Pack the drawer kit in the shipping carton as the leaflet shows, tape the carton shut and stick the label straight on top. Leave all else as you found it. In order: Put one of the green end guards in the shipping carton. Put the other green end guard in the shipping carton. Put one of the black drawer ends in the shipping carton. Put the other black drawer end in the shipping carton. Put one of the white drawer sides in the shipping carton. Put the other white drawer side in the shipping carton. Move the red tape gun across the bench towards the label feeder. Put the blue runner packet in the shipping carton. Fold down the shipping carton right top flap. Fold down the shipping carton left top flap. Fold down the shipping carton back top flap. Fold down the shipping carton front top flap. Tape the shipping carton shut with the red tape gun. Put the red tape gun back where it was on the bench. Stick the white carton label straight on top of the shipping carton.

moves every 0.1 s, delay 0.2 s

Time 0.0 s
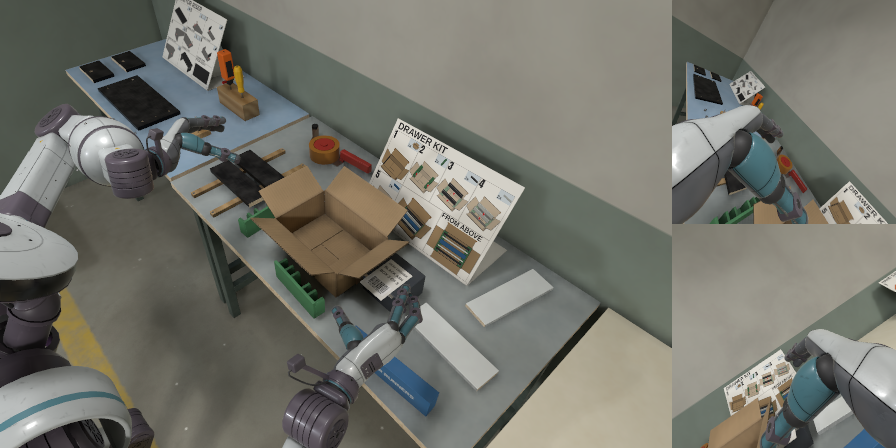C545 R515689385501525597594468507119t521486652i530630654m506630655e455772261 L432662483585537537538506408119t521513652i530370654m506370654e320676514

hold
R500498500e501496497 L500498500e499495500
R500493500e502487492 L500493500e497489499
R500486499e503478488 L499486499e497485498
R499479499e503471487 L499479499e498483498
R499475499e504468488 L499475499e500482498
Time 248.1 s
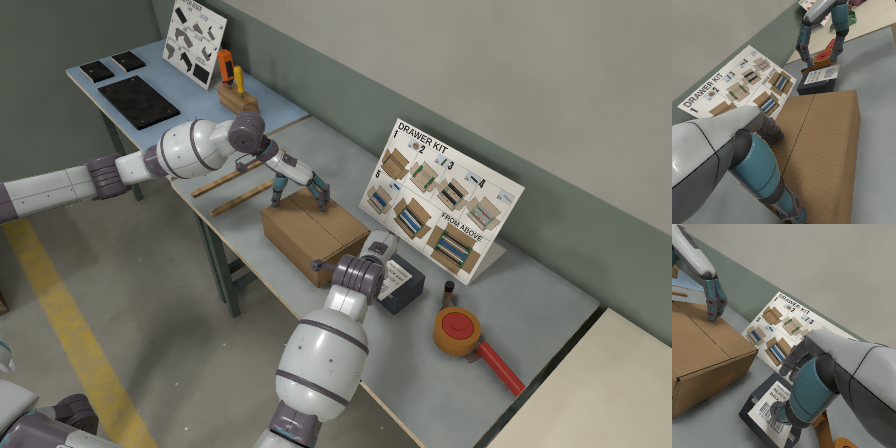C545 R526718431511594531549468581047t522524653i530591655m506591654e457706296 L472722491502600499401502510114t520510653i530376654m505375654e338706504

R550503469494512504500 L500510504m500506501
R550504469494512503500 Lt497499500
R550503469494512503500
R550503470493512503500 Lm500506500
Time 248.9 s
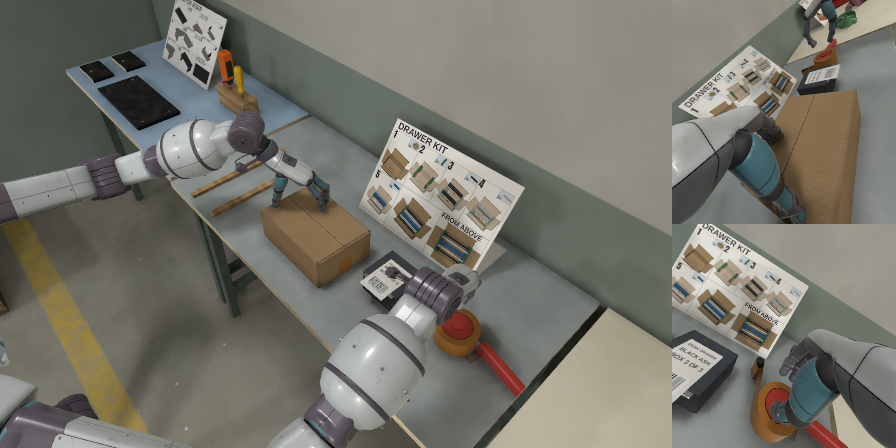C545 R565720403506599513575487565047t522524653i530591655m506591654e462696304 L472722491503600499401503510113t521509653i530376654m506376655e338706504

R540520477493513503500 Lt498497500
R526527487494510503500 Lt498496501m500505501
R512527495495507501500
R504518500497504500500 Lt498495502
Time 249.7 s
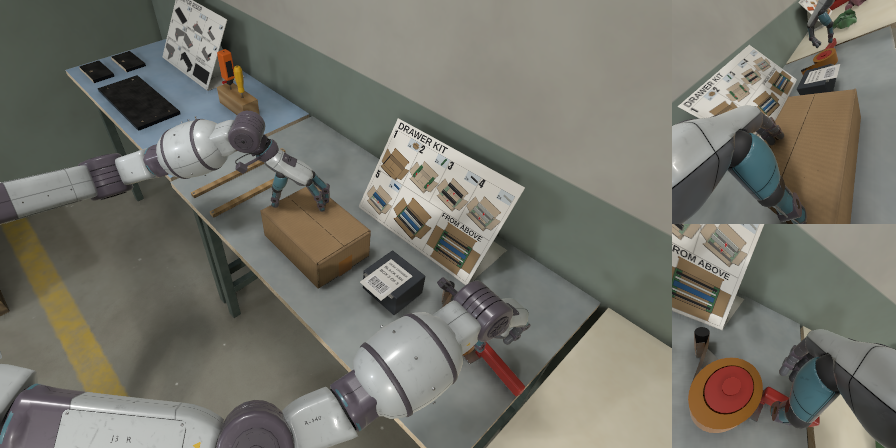C545 R586731388499600500589500546047t522524653i530591655m506591654e466689319 L472722491502600499401502510113t521509653i530376654m506376654e338706504

hold
R501502502
R502503502 Lt498495501
hold
hold
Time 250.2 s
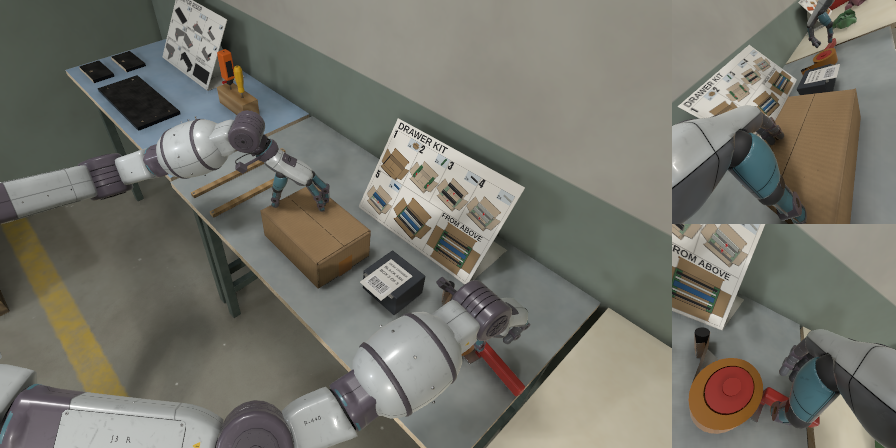C545 R586731389500600500589500546047t522524653i530591655m506591654e466690319 L472722491502600499401502510113t521509653i530376654m506376654e338706504

hold
R500511503t500502500i500497500m500498500
R499520504t500504500i500495500m500495500
R499527504499499500500t500504500 Lt498494501
R500525502t500504500
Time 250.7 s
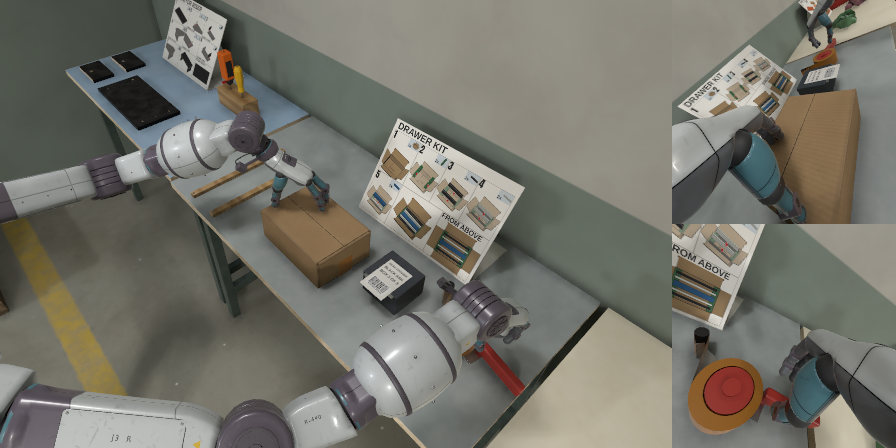C545 R586732389500600500589500546046t522525653i530591655m506591654e466690320 L472722491502600499401502510113t521509653i530376654m506376655e338706504

R500523502t500504500i500496499 Lt499494501
R501521501t499499500i500499500
R501514501t499500500i500499500
Ri500502500
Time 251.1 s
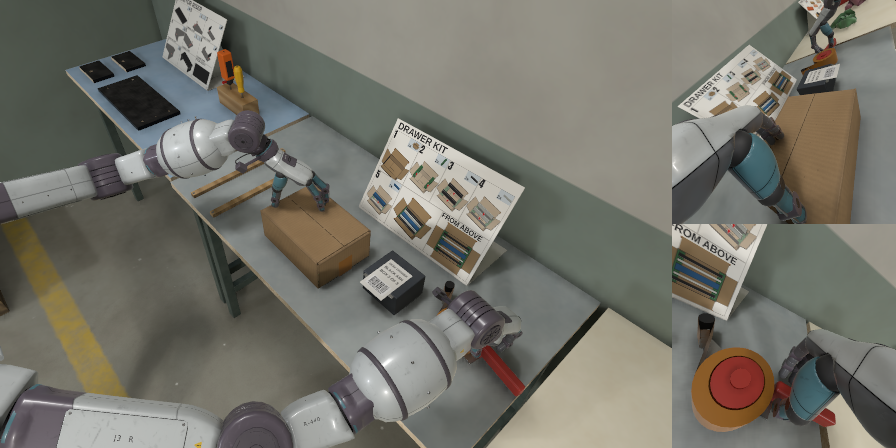C545 R585741390500600499588500547036t522530653i530586655m506586654e465694321 L472722491502600499401502510113t521509653i530376654m506376655e338706504

Ri500501500
hold
hold
Rt500503500i500497500m500497500
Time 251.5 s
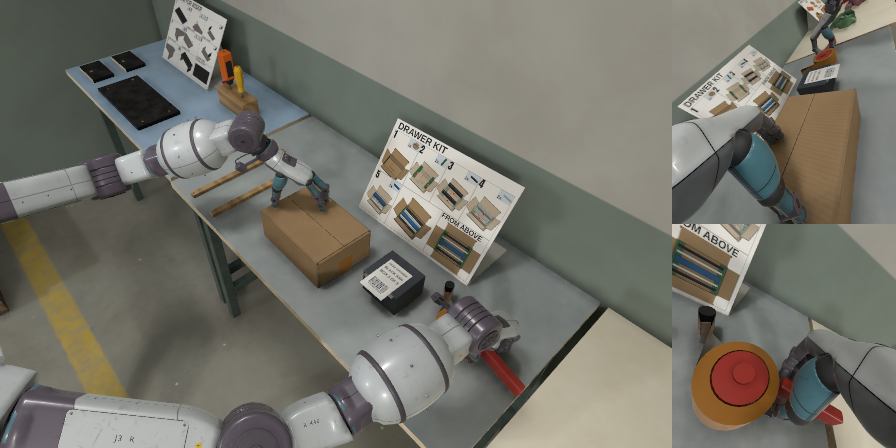C545 R585745390500600499588500547037t521529653i530586655m506586654e464695321 L472722491502600499401502510113t521509653i530376654m506375655e338706504

Rt500504500i500495500m500495500 Lt499493502
Rt500504500i500495500m500495500
Rt500504500i500495500m500495500
Rt500503500i500495500m500495500
Rt500503500i500495500m500495500 Lm499505500
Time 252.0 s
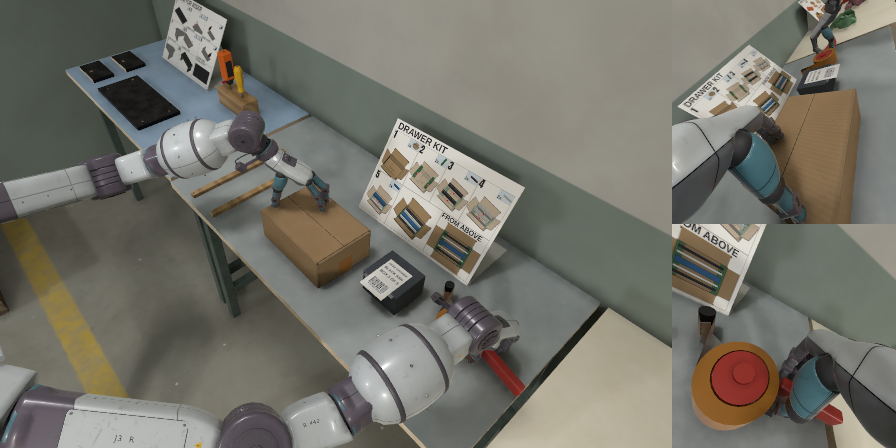C545 R585745390500600499588500547029t521533653i530582655m506582654e464695321 L472722491502600499401502510112t521508653i530376654m506376655e338706504

Rt500503500i500495500m500495500
Rt500504500i500495500m500495500
Rt500505499i500496499m500498499 Lt499495501
Rt502519494i499488495m500494497
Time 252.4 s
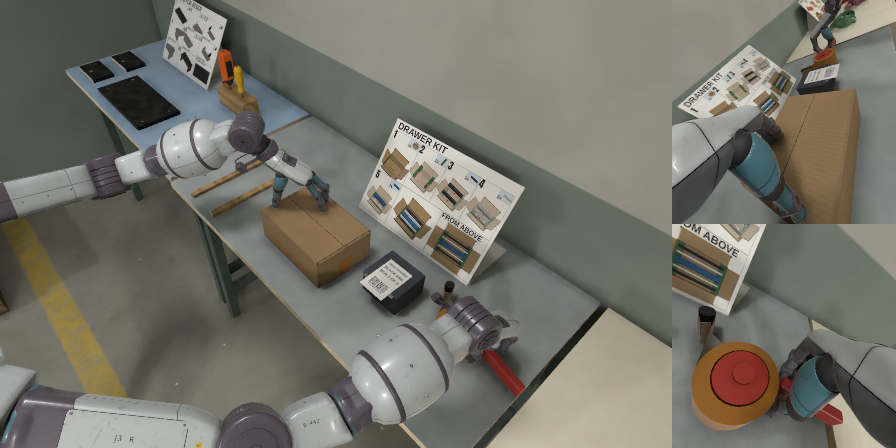C545 R585745390500600499588500547020t521536653i530576655m506576655e464695321 L472722491502600499401502510112t521508654i530376654m506376654e338706504

Rt503532488i499480491m500490495 Lt499495500m500505501
Rt504535486i499478491m501489495
R503499502500499498500t504535486i500477491m501488495 Lm500504501
R506494504499496494500
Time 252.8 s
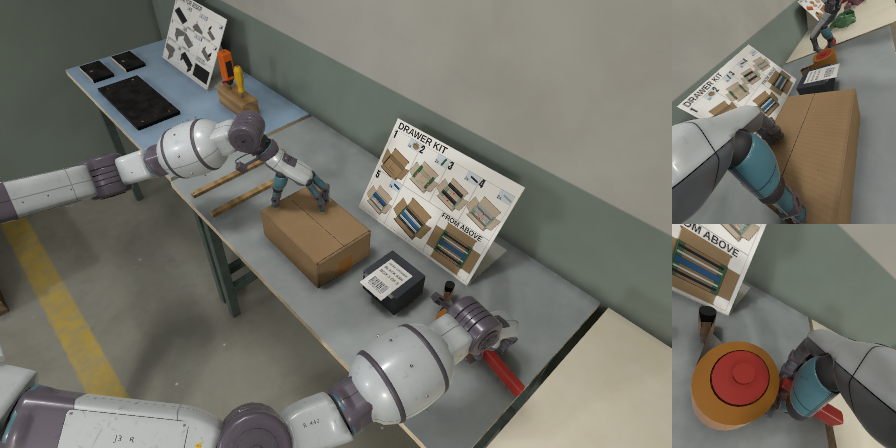C545 R585745390500600499588500547016t521538653i529574654m505575654e464695321 L472722491502600499401502511112t521508653i530376654m506376654e338706504

R509489507498492490500
R511485508498490487500m500487494 Lm500504502
R512483509498488485500
R512483509498488484500e501499490 Lt498493502
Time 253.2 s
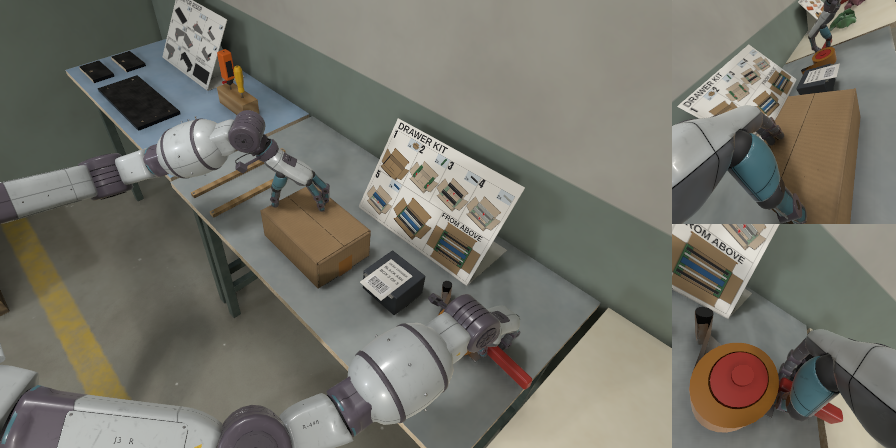C545 R588742391510599498584493553016t521538653i531574654m506575654e464695320 L472722491502600499401502510113t521509652i530376654m506376654e338706504

R511484510498488484500
R509486511498488485500
R507486512498488485500
R506486511498488485500 Lm499503500
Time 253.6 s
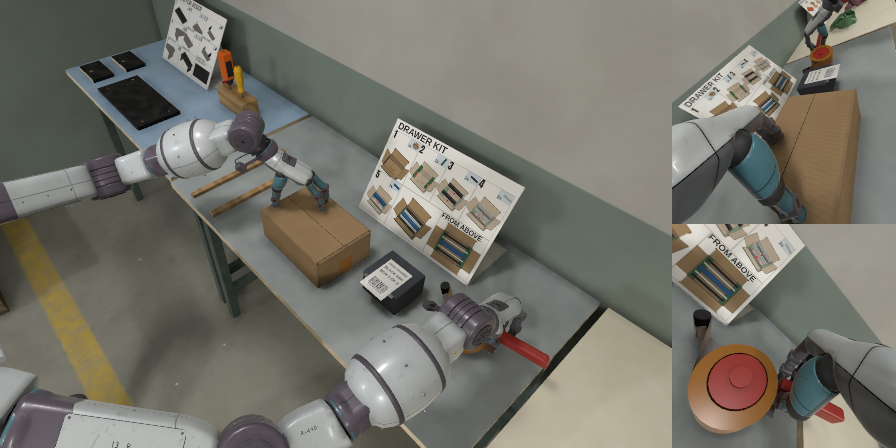C545 R593735395532595498571477567016t521538653i531573654m505575654e464695316 L472722491502600499401503510112t521508653i530376654m506377655e338706504

R505486511498488485500
R505486511498488485500
R503486513498488485500
R502486513498488484500 Lm500502501
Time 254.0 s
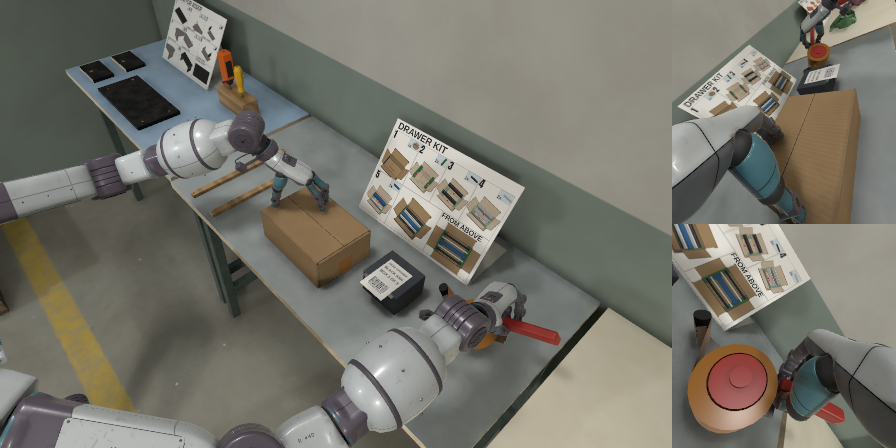C545 R597728399552586502552467578016t521538653i531573654m505575654e463697313 L472722491502600499401502510112t521508653i530376654m506376654e338706504

R500487512498488485500
R499487512498488485500
R497485512499488485500 Lt499494501
R495484511498488485500
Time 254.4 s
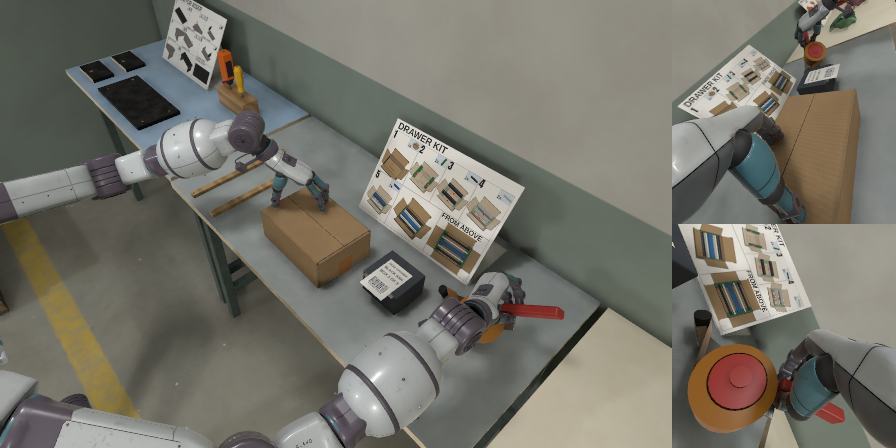C545 R598722404568572509530460587016t521538653i531573654m505575654e463698311 L472722491502600499401502510112t521508653i530376654m506376655e338706504

R491476503498489486500
R485463493498490488500e497494470
R481453484499491489500t505536486m501489496e496490461
R478449482499491490500e495489461
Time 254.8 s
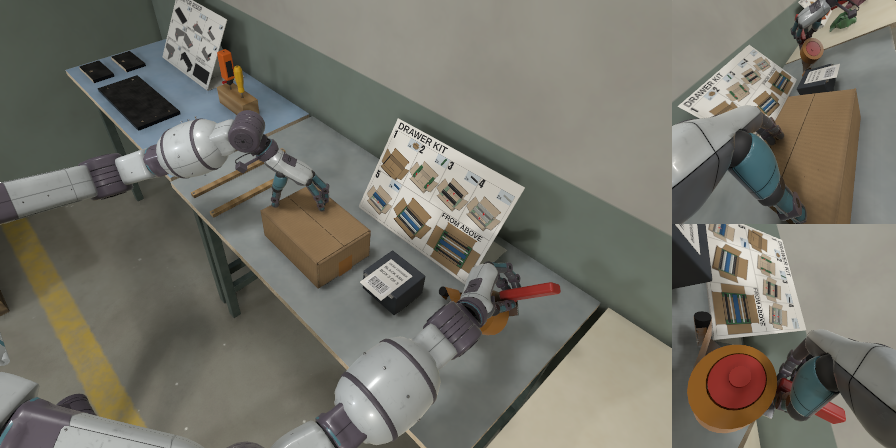C545 R595713407580557519508459591016t522538653i531573654m505574654e462699307 L472722491502600499401502510112t522508653i530376654m506376655e338706504

R473453487499490490500e493492464 Lm499501500
R468457494498490489500
R461464504498490488500
R455474513498490488500 Lm500501501
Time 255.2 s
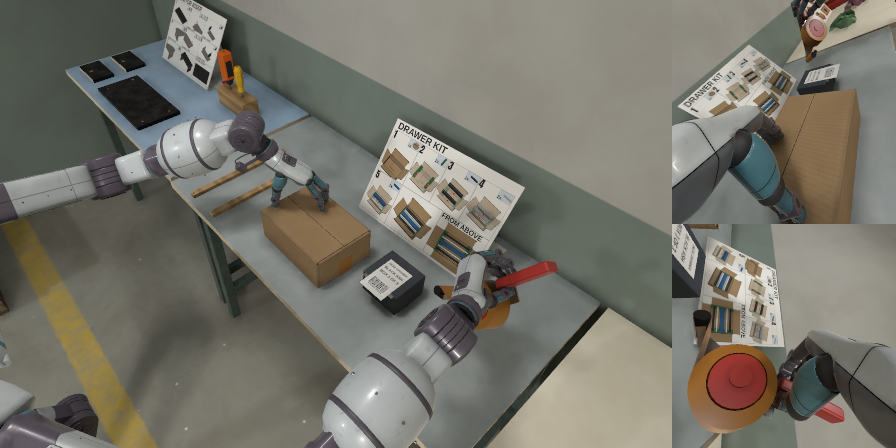C545 R585693401585544528490461592016t522538653i532573654m506575654e460695292 L472722491502600499401502510112t521508653i530376654m506376654e338706504

R451484521498490489500
R451491526498491490500e493502485
R451495530499491490500e495502489 Lt499494502
R451496531499491490500e496502492
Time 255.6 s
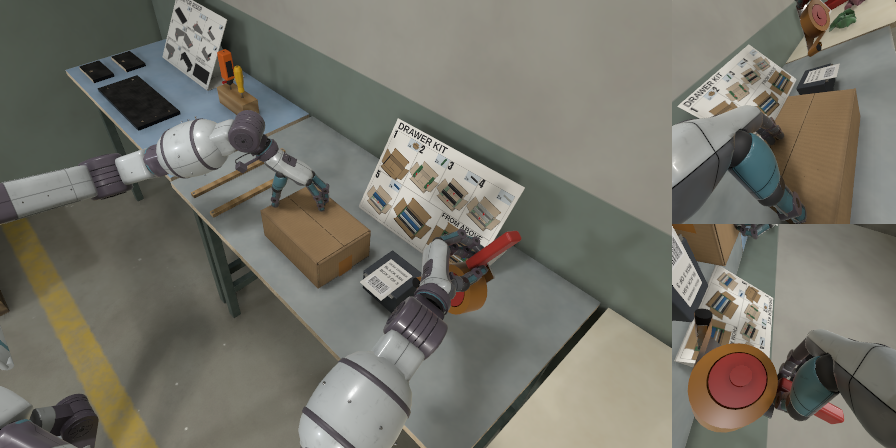C545 R567682407587531538472467590016t522538653i532573654m506575654e456695281 L472722491502600499401502510112t521508653i530376654m506376654e338706504

R451497531498491490500
R451495530498491490500
R451496530498491490500
R451496530499492490500
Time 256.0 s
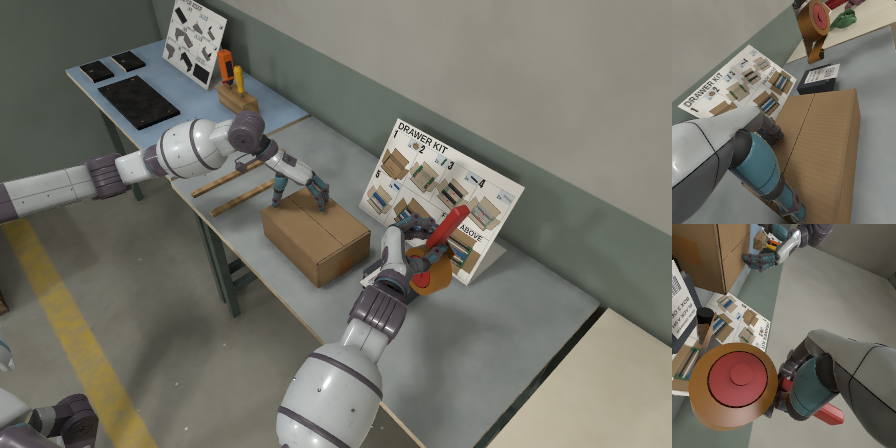C545 R548680419586519547458474587016t522538653i532573654m506574654e454696278 L472722491502600499401502510111t521507654i530376654m506376654e338706504

R452498531498492489500 Lt499496501
R452500531498491489500 Lt499496500
R461508525498491490500
R476519515499492491500 Lt499496500
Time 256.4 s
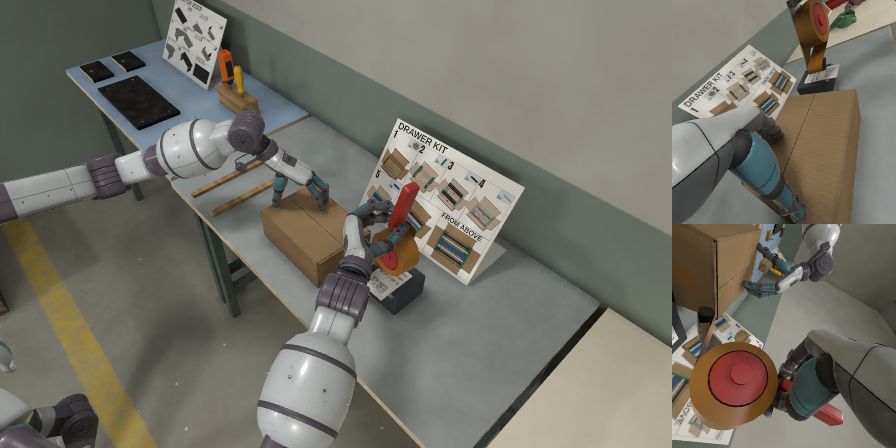C545 R528678432582507556445484582016t523538653i532573654m506574654e454699278 L472722491502600499401502510111t521507654i530376654m506376654e338706504

R491522507499495494500e496511500
R498514503499497497500e497509501
Re499504501 Lm499501501
Lt499495501
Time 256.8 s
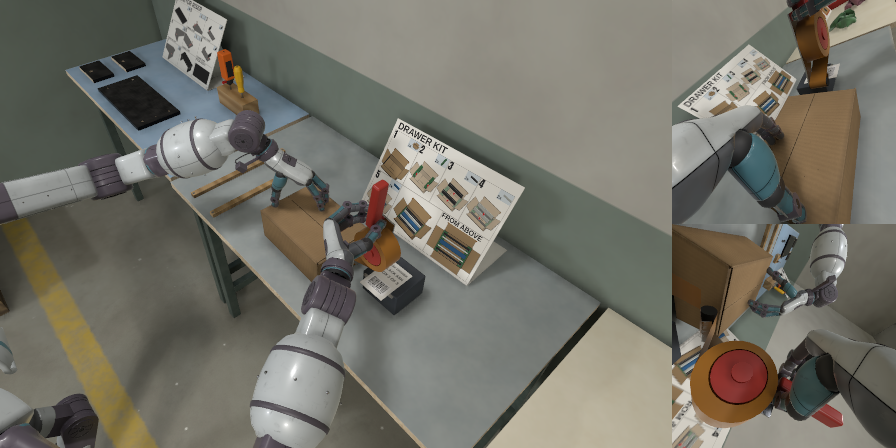C545 R519684437577500564437491577016t523538653i532574655m506574654e453702279 L472722491502600499401502510112t521508653i530376654m506376654e338706504

hold
R501503501t502536485i497477490 Lm499500500
R497515504499501500500
R492527508
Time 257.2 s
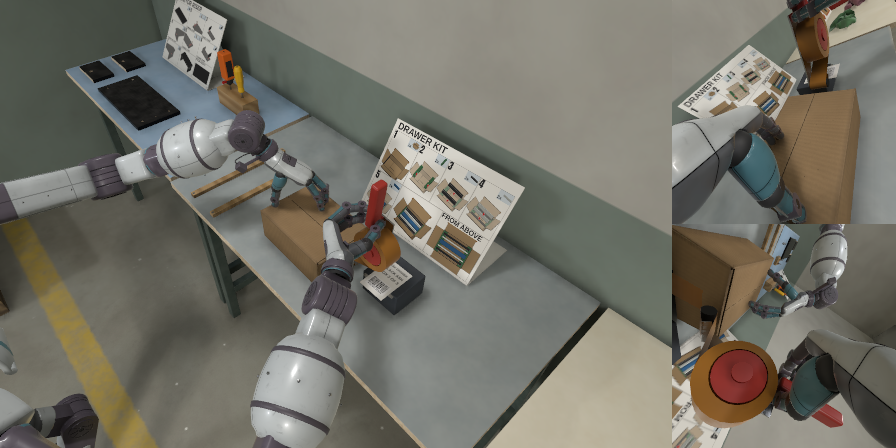C545 R518684437577499564436492576016t523538653i531574655m506574654e453703280 L472722491502600499401502510112t521508653i530376654m506376655e338706504

R488528512
R487522514501500502500
R486511517503500503500e499511510
R483506521504500505500e492534519 Lt499495502
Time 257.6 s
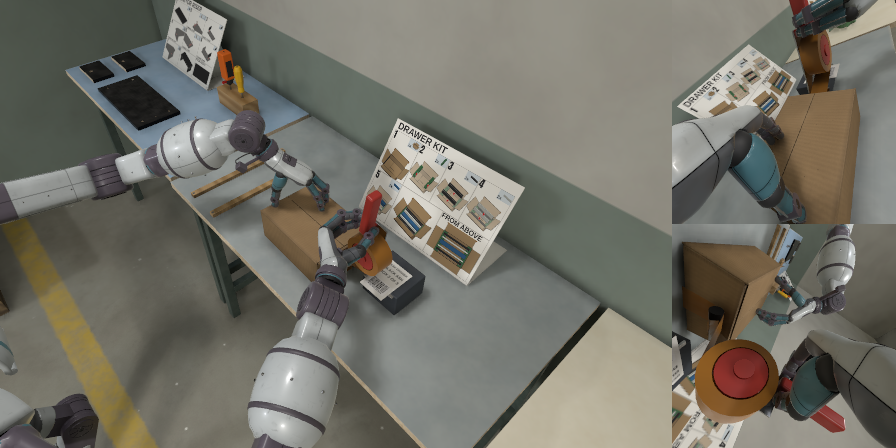C545 R515693440577500564437492577015t522538653i527575654m506574654e452704280 L472722491502600499401502511112t521508653i530376654m506376654e338706504

R481500523506500506500e485551527
R482498523507500506500e481555532
R483497523507500506500i502480492m501485494e479552533
R484498522507500506500e479547534 Lm500499501
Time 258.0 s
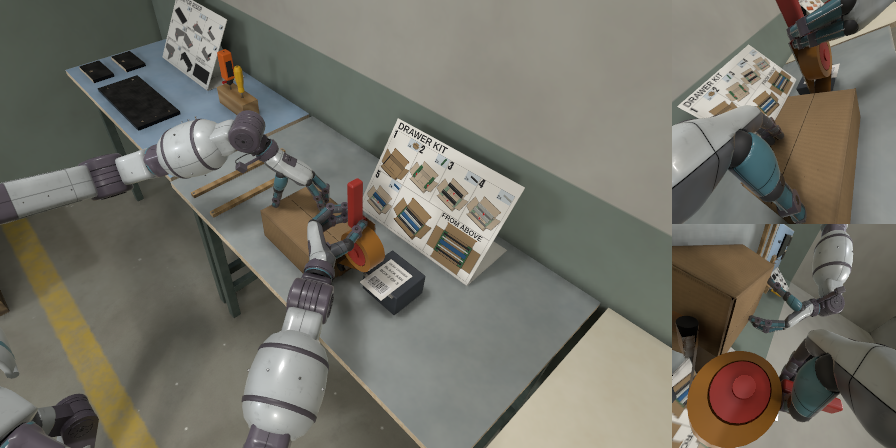C545 R508695448577501564437484576016t515538652i527572654m506577655e450714287 L472722491502600499401502511111t521508654i530376654m506376654e338706504

R487498518506501505500t514537486i501483493e482536527
Re489522516 Lt500497500
Rt519537486i500486493m499482492
hold
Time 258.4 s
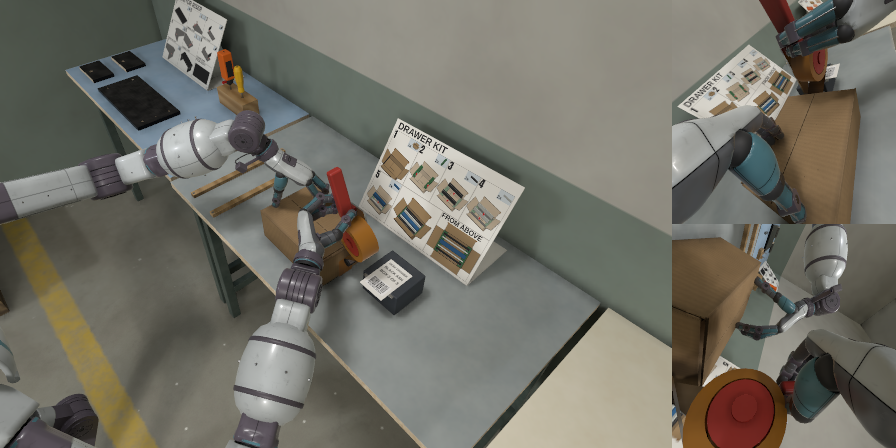C545 R503694455577501563439475575016t510537651i529568653m508579656e444730298 L472722491502600499401502510111t521507654i530376654m506376654e338706504

Rt521537486i500486494
R499499504
R496495507500499499500t522538486m499481492
R493490510497499497500t523538485
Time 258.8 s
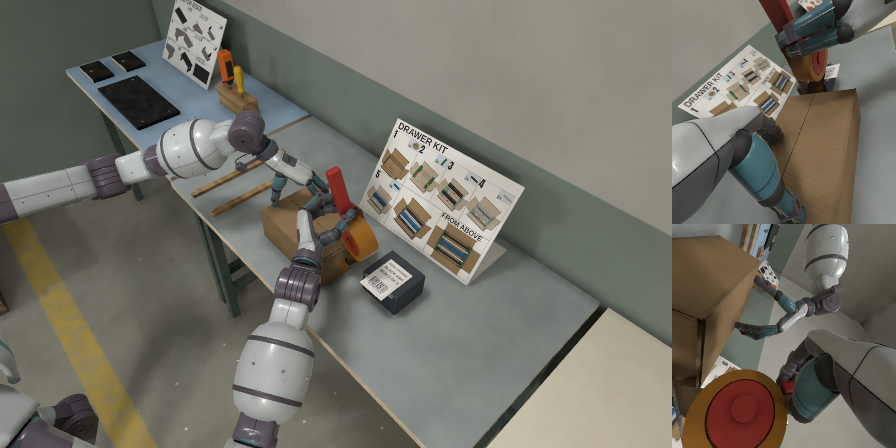C545 R503694455578501563439475575016t510537652i530568653m507579656e443732300 L472722491502600499401502510112t521508653i530376654m506376655e338706504

R492486511496499496500
R492488511496500497500t524539485i499487494
R495492508498500499500 Lt500496501m499498500
Rt526539484
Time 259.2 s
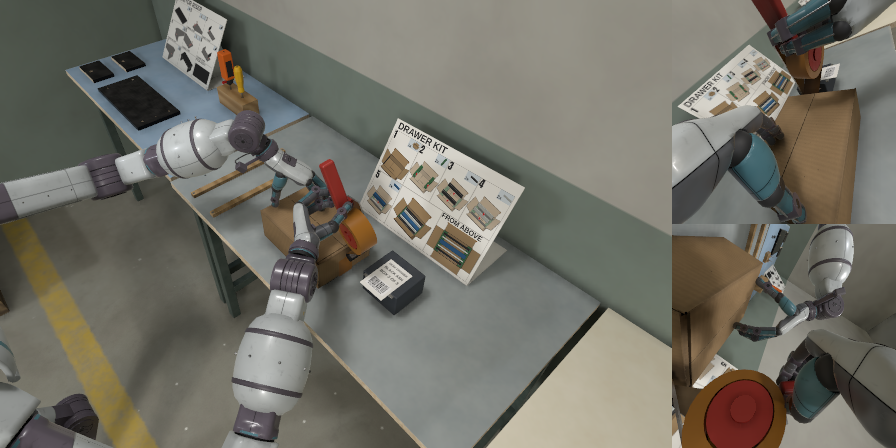C545 R500690458577500563438484576016t511537652i530568653m507579656e444731302 L472722491502600499401502510112t521508653i530376654m506376655e338706504

hold
hold
R495498507500499500500t527540484i500487495e498504507 Lm499498501
R493496510498499498500
R491495512497499497500
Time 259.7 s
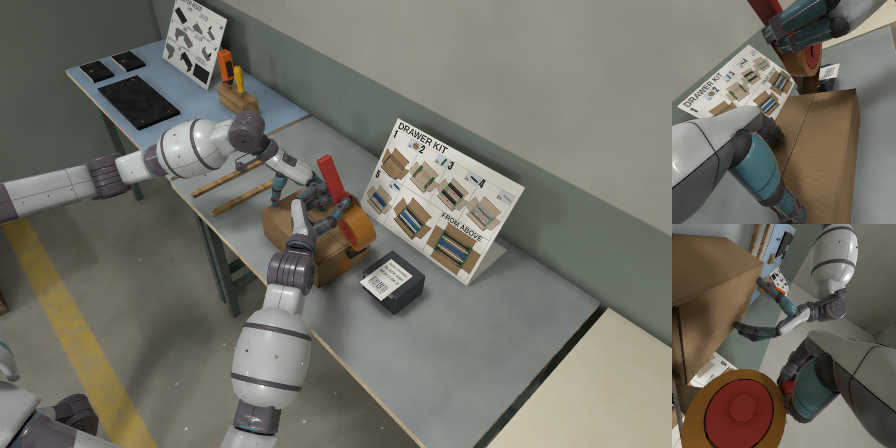C545 R500688459578500563438487577016t511537652i529568653m507579656e445731305 L472722491502600499401502511112t521508653i530376654m506376654e338706504

R491495512496499498500
R491495512496499498500
R491494512497500498500t527540484m500480491
R491496512497499497500 Lt501495501
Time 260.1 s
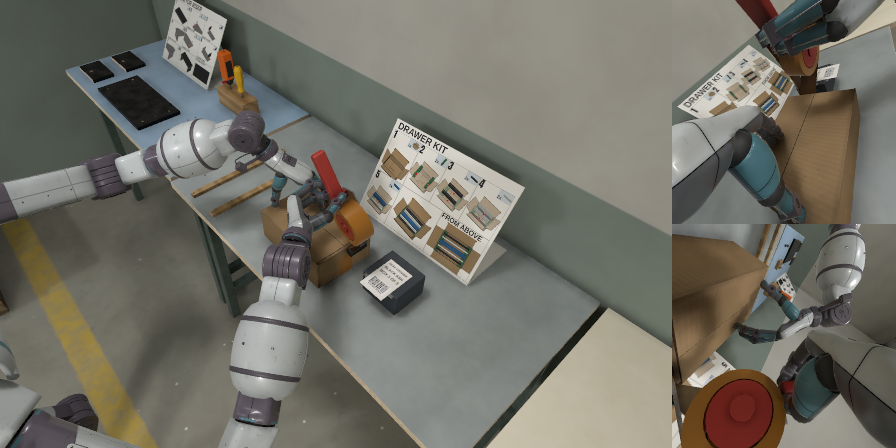C545 R497687462578500563437496578017t511537652i529568653m507579656e446730308 L472722491502600499401502511112t521508653i530376654m506376655e338706504

R491497512497499497500
R493499510496499498500 Lm500497500
R494500510496499498500 Lt501494502
R495501509496499498500
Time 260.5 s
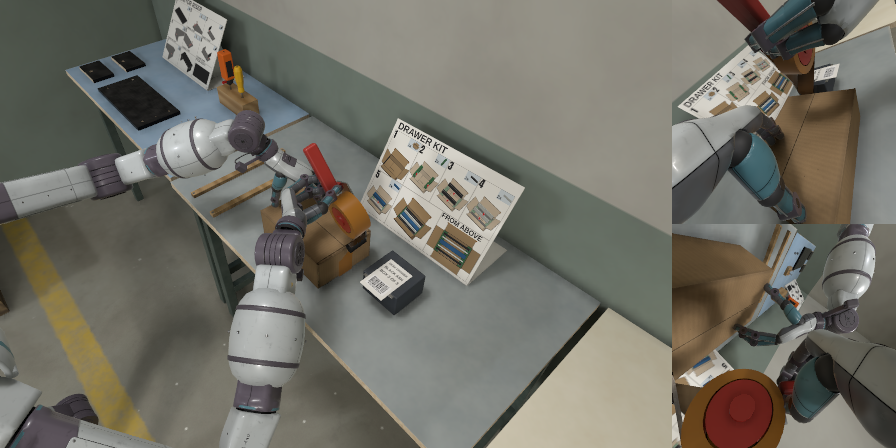C545 R494685465578500563437507577017t512537652i529568653m507579656e448728312 L472722491502600499401502511112t521508653i530376654m506376655e338706504

R495501509496500498500 Lm499498500
R494500509496500498500
R493501509495499497500 Lm499498500
R495502508495499497500
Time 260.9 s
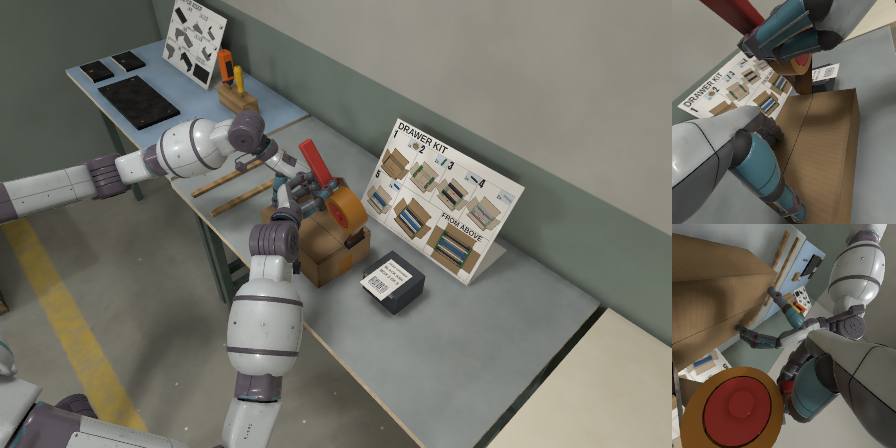C545 R492684468578500563438516577017t513536652i529569653m507578656e450725315 L472722491502600499401502511111t522507654i530376654m506375654e338706504

R497504506495499497500
R499506505495500498500e501500506 Lt500497500m499499500
R499506505495500498500e500500505
R499507505495500498500e501498505
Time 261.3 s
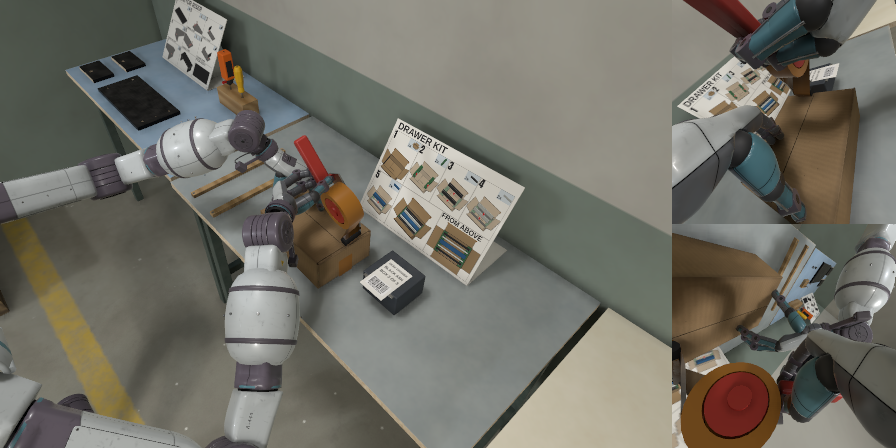C545 R490683471577500563439527575017t515536652i529569654m506577655e452722318 L472722491502600499401502511111t522506654i530376654m506375654e338706504

R499507505495500497500 Lt500497501m499500501
R499507505495500497500
R499507505495500497500 Lt500497501
R496506508495499497500 Lt501498500
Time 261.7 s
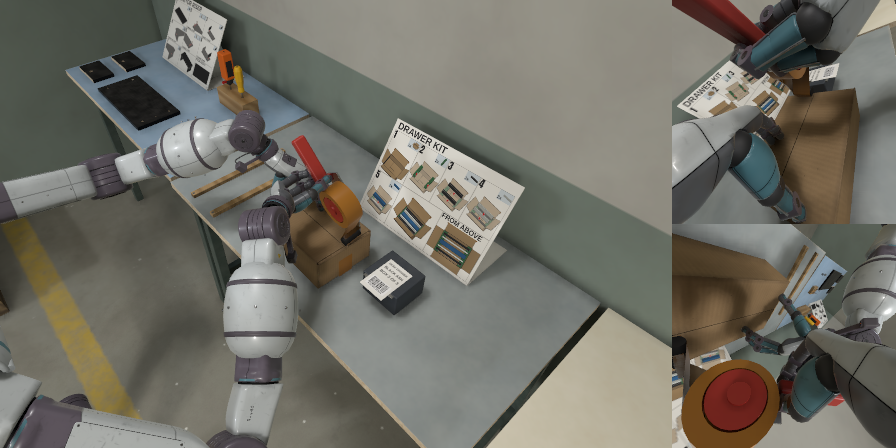C545 R489684472578500563441536573017t517536653i529570654m506577655e453720320 L472722491501600499401502511111t521507653i530376654m506375654e338706504

R493506512494499497500t522539483m500483491
R495504510
hold
Lt501498501
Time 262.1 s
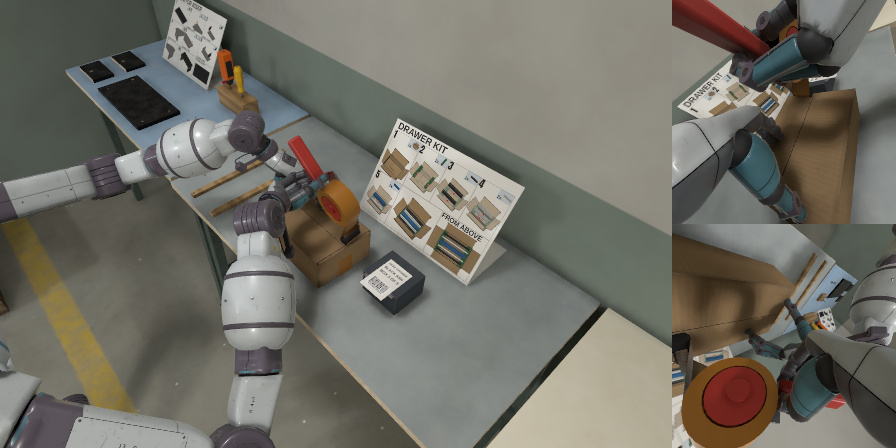C545 R487685475577500563444545569017t519536653i529571654m506576655e455718323 L472722491502600499401502511112t521508653i530376654m506376655e338706504

Ri500484493m501485492 Lt500498501
hold
R504503498502500503500 Lm500499500
R510502490505499505500
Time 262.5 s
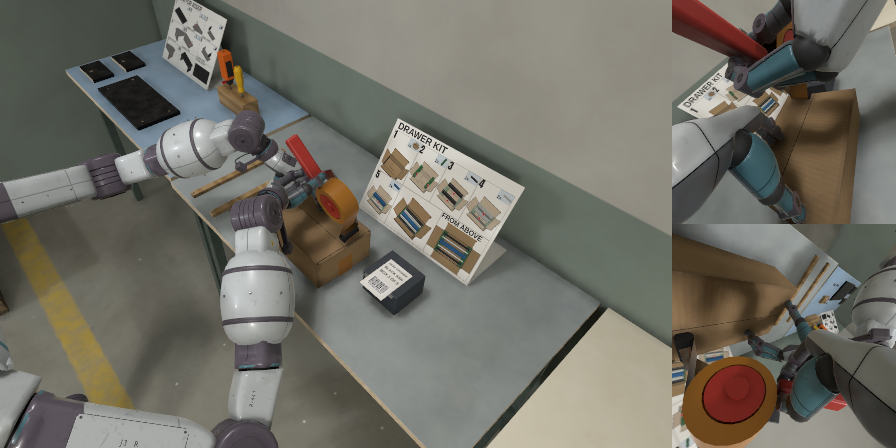C545 R486685475577500563444547568017t519536653i529571654m505576655e455717325 L472722491502600499401502511112t521508653i530376654m505376655e338706504

R516502482508499507500 Lt501499500
R519503478509498509500
R520505477509498509500
R521506476509499509500 Lt501500500
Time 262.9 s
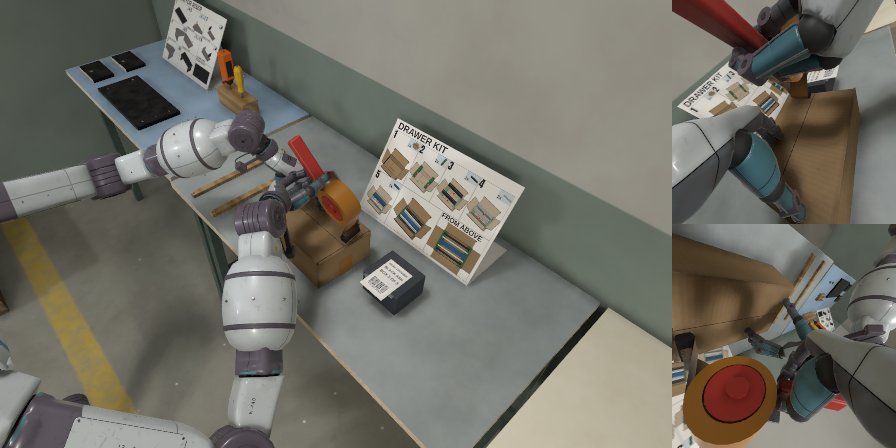C545 R488684472577500564442542570017t520537653i528571654m505576654e455718320 L472722491502600499401502511111t521507654i530376654m506375654e338706504

R522507476510499510500
R520503476511499510500
R521502475511500510500
R521502473511500509500e492502469
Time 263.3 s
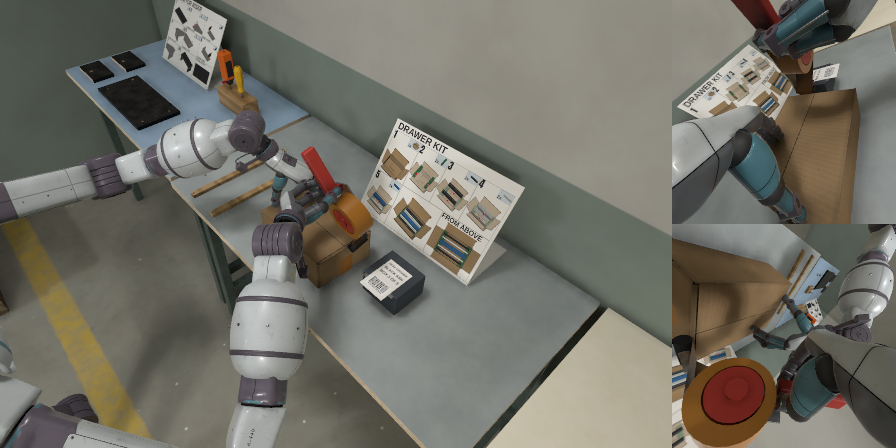C545 R496685462576501565437528573017t521536653i529571654m505576654e454718307 L472722491502600499401502511112t521509653i530376654m506376654e338706504

R527502470512500510500
R533503466513499511500
R536501466512500510500
R531501470511500508500t510538484m501487494
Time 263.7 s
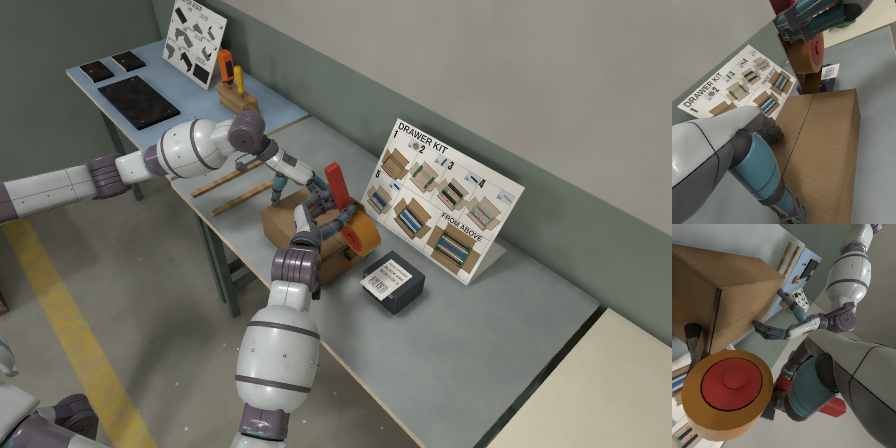C545 R504686451576501565435511575017t527537653i529572654m505575653e451717295 L472722491502600499401502511112t521508653i530376654m506376654e338706504

R520500481508500506500t506537485i501481492m501489495
R511500492 Lt500498501
R503499500t502535486i500479492 Lm499498501
hold
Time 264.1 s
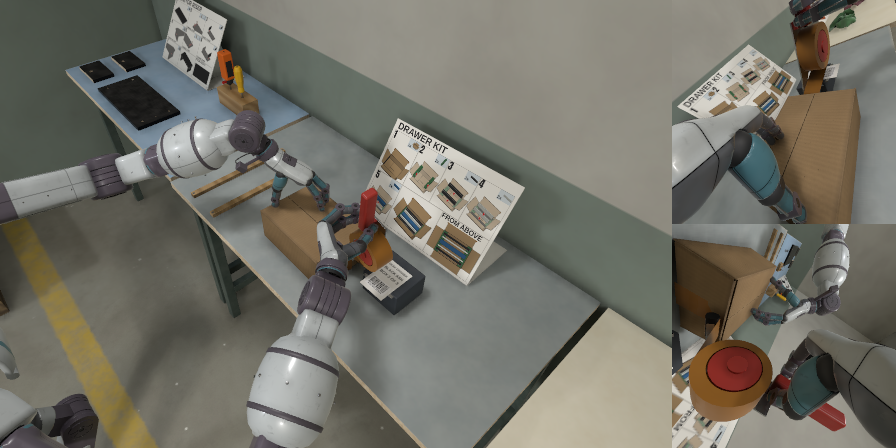C545 R516687439575501566435494575014t534538652i529574654m506572652e449713283 L472722491502600499401502511112t521509653i530376654m506376654e338706504

Rt500535486 Lt500498500
R500500501t499535486
R502498497
R504496492t498535486
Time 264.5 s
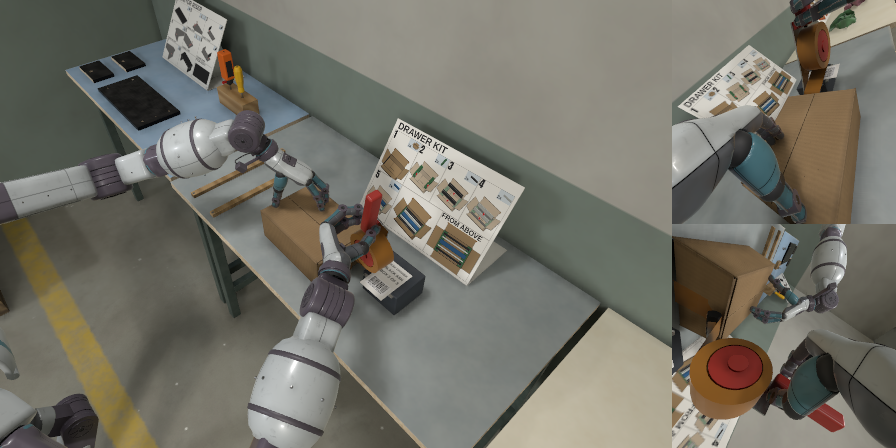C545 R516686438575501566435493575014t534539653i530574654m506572653e449714283 L472722491502600499401502511111t521508654i530376654m506376655e338706504

R505494489 Lm499498500
R505494489t496534486i500478491
R504496493
Rt493534486i500477491m501491496
